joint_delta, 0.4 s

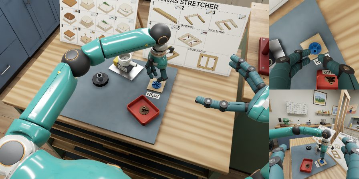R joints 69 47 38 123 107 -90 85, 412 -206 370, 37 93 -8, 92 -36 12, 126, tips 0 -75 146, 12 74 147, -12 74 147. L joints 121 32 -75 59 -85 96 -66, 604 17 77, 1 3 -100, -50 -86 -3, 16, tips 0 17 145, 12 -16 146, -12 -17 146. Torso joints 391. Base. Camera 16 -164 808, 54 26 -80, 38 -92 -5

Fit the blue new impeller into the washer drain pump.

L496498497500495494503501t500500500i500500500m500500501 B500500500
